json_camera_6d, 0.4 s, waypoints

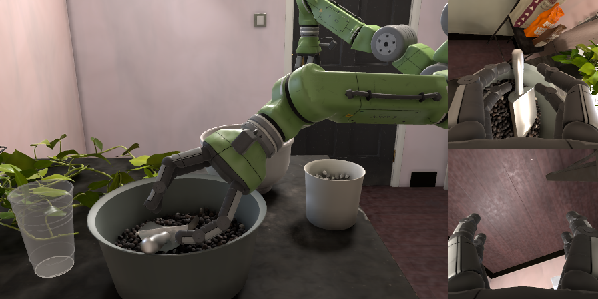R 280 -227 1396, 2 95 32, -46 29 -84, 126, tips 18 -74 147, 18 74 147, -18 74 147, -18 -74 147. L -69 90 539, -73 65 -20, -68 -71 18, 40, tips 18 28 147, 18 -28 146, -18 -27 146, -18 28 146. Camera 1318, -2 -95 -32
{"right": {"position": [0.280, -0.227, 1.396], "rotation": [0.886, 0.129, -0.446, -0.464, 0.290, -0.837], "gripper": 0.126, "thumb": [0.018, -0.074, 0.147], "index": [0.018, 0.074, 0.147], "middle": [-0.018, 0.074, 0.147], "ring": [-0.018, -0.074, 0.147]}, "left": {"position": [-0.069, 0.090, 0.539], "rotation": [0.023, -0.268, -0.963, -0.681, -0.710, 0.181], "gripper": 0.040, "thumb": [0.018, 0.028, 0.147], "index": [0.018, -0.028, 0.146], "middle": [-0.018, -0.027, 0.146], "ring": [-0.018, 0.028, 0.146]}}

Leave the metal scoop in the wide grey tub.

{"right": {"position": [0.280, -0.228, 1.396], "rotation": [0.890, 0.127, -0.438, -0.455, 0.292, -0.841], "gripper": 0.126, "thumb": [0.018, -0.074, 0.147], "index": [0.018, 0.074, 0.147], "middle": [-0.018, 0.074, 0.147], "ring": [-0.018, -0.074, 0.147]}, "left": {"position": [-0.044, 0.062, 0.543], "rotation": [0.032, -0.278, -0.960, -0.679, -0.711, 0.183], "gripper": 0.060, "thumb": [0.018, 0.040, 0.147], "index": [0.018, -0.040, 0.146], "middle": [-0.018, -0.041, 0.146], "ring": [-0.018, 0.040, 0.146]}}
